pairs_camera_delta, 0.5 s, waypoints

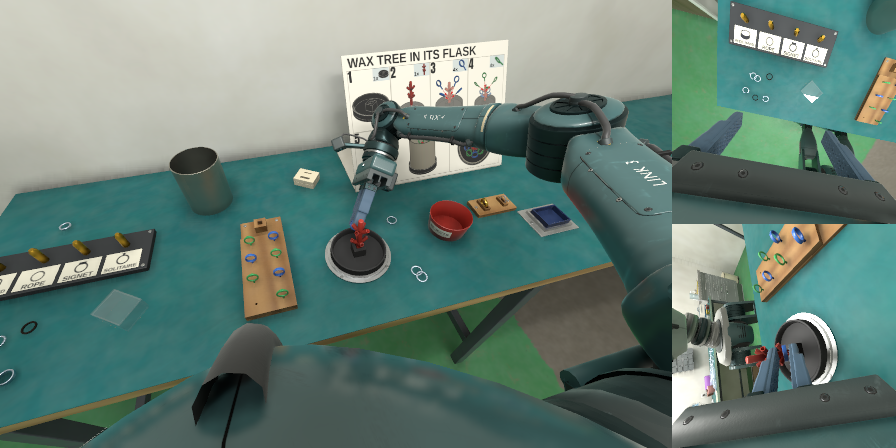R 41 -6 561, -32 95 -2, -19 -4 98, 16. L -457 1 260, 0 66 75, 97 -19 17, 110. Base. Head -15 48. Camera 484, 0 -66 -75

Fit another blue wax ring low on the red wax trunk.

R: position x=-8 y=-22 z=-6 rotation rx=+1.5 ry=+0.6 rz=-1.2 | base forward=+0 left=+0 turn_left=+0.0
